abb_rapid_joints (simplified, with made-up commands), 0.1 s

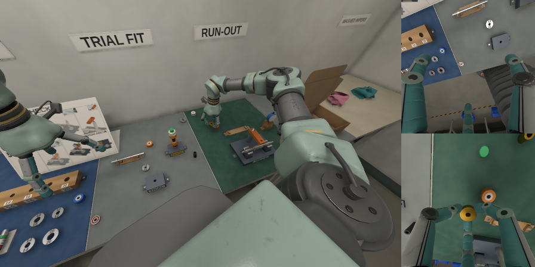R joints 93 53 -114 77 -107 82 -63, 542 -421 73, 0 0 -100, -47 -88 0, 26, tips 0 -21 145, 18 10 145, -19 10 145. L joints 107 36 -90 108 -113 117 -56, 456 152 291, 0 0 -100, 0 -100 0, 142, tips 0 82 147, 71 -41 147, -71 -41 147. Torso joints 360. Base. Camera 94 -45 614, 56 -38 -73, -55 -83 0
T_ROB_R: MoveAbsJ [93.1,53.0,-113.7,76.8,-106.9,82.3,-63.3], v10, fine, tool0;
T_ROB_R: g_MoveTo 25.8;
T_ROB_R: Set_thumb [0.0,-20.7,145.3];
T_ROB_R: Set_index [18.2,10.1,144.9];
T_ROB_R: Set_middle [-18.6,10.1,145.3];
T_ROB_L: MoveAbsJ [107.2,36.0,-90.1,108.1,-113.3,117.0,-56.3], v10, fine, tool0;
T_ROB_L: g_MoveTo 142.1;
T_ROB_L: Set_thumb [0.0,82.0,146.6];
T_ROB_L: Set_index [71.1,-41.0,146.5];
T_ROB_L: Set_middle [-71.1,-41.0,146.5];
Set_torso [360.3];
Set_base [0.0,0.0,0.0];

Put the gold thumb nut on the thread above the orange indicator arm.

T_ROB_R: MoveAbsJ [102.5,63.6,-119.5,89.2,-108.7,85.1,-86.0], v500, fine, tool0;
T_ROB_R: g_MoveTo 11.1;
T_ROB_R: Set_thumb [0.0,-6.1,138.4];
T_ROB_R: Set_index [0.5,0.2,134.5];
T_ROB_R: Set_middle [-0.5,0.2,135.3];
T_ROB_L: MoveAbsJ [107.2,36.0,-90.1,108.1,-113.4,116.9,-56.3], v10, fine, tool0;
Set_base [-0.1,-0.1,0.0];
